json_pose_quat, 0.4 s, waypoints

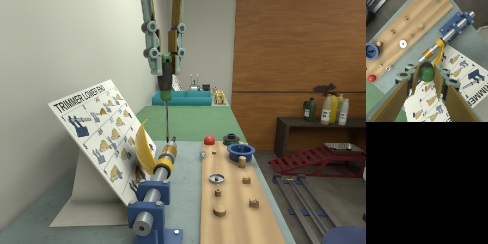R 917 389 328, 0 0 -100, 77 63 0, 31. Base. Camera 833 904 347, 9 -96 -28, -100 -9 -1
{"arm": {"position": [0.917, 0.389, 0.328], "rotation": [0.002, 0.428, 0.904, 0.000], "gripper": 0.031}, "base": [0.000, 0.000, 0.000]}

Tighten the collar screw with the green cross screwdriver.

{"arm": {"position": [0.916, 0.390, 0.318], "rotation": [0.001, 0.480, 0.877, -0.001], "gripper": 0.022}}
